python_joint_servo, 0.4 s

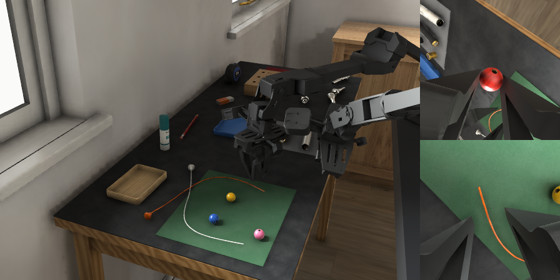R joints 46 63 31 2 78 71, 483 -17 35, 6 12 -99, 42 90 13, 30. L joints 60 28 93 1 20 68, 349 -29 100, 31 -54 -78, -5 81 -58, 19. Camera 308 840 570, 28 -84 -46, -94 -33 2
right.servo_j([0.808, 1.106, 0.538, 0.037, 1.369, 1.235])
right.gripper.move(0.030)
left.servo_j([1.043, 0.489, 1.628, 0.018, 0.354, 1.180])
left.gripper.move(0.019)

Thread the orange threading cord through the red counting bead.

right.servo_j([0.807, 1.118, 0.522, 0.034, 1.372, 1.235])
right.gripper.move(0.014)
left.servo_j([1.043, 0.488, 1.628, 0.020, 0.352, 1.180])
left.gripper.move(0.009)
